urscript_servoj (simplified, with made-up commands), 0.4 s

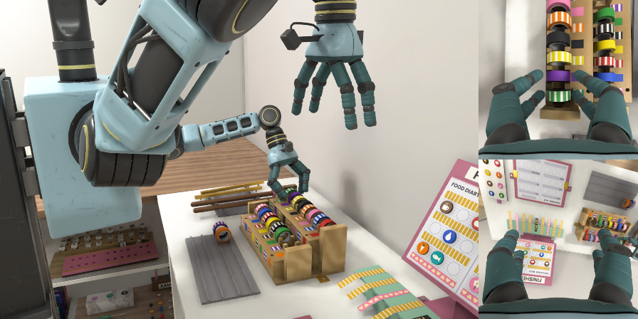R joints -11 133 36 104 -44 95 125, 392 -267 416, 0 0 -100, 0 100 0, 112, tips 19 -66 131, 19 66 131, -19 66 131, -19 -66 131. L joints 53 21 -40 69 71 -88 15, 577 87 117, 2 -51 -86, -97 20 -14, 44, tips 19 30 131, 19 -30 131, -19 -30 131, -19 30 131. Torso joints 709. Base. Camera -15 -735 532, 44 85 -30, 88 -47 -3
right: servoj([-0.1962, 2.3267, 0.6344, 1.8177, -0.7655, 1.6617, 2.1841])
right: rq_move(0)
right: set_thumb([0.019, -0.066, 0.131])
right: set_index([0.019, 0.066, 0.131])
right: set_middle([-0.019, 0.066, 0.131])
right: set_ring([-0.019, -0.066, 0.131])
left: servoj([0.9233, 0.3639, -0.6992, 1.1988, 1.2416, -1.5339, 0.2669])
left: rq_move(154)
left: set_thumb([0.019, 0.030, 0.131])
left: set_index([0.019, -0.030, 0.131])
left: set_middle([-0.019, -0.030, 0.131])
left: set_ring([-0.019, 0.030, 0.131])
set_torso([0.709])
set_base([0.000, 0.000, 0.0000])

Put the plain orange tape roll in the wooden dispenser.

right: servoj([-0.1951, 2.3263, 0.6345, 1.8187, -0.7654, 1.6620, 2.1848])
left: servoj([0.9191, 0.4149, -0.6657, 1.3537, 1.2707, -1.6076, 0.3727])
left: rq_move(153)
left: set_thumb([0.019, 0.031, 0.131])
